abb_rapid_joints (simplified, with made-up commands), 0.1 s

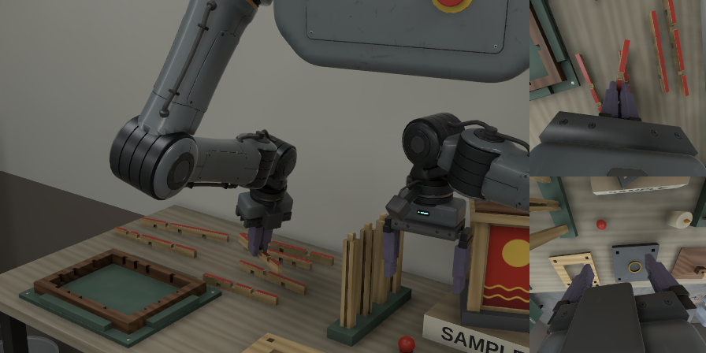R joints -5 19 -73 122 2 -103 72, 121 16 178, 0 0 -100, 0 -100 0, 94. L joints -31 14 6 110 -1 -71 -119, 280 400 79, 16 25 -95, 84 -55 0, 8. Torso joints 625. Base. Camera -860 -285 660, 82 48 -31, 51 -86 0
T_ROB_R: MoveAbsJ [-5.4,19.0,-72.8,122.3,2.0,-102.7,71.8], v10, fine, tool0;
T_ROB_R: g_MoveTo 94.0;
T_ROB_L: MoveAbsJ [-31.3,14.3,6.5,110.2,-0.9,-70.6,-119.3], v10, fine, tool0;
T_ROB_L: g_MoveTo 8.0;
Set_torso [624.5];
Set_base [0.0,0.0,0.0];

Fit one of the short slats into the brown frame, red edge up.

T_ROB_R: MoveAbsJ [-5.3,19.0,-72.8,122.4,2.0,-102.7,71.9], v10, fine, tool0;
T_ROB_L: MoveAbsJ [-35.2,10.6,17.2,110.9,-15.0,-64.2,-124.1], v500, fine, tool0;
T_ROB_L: g_MoveTo 0.0;
Set_base [-0.1,0.0,0.0];
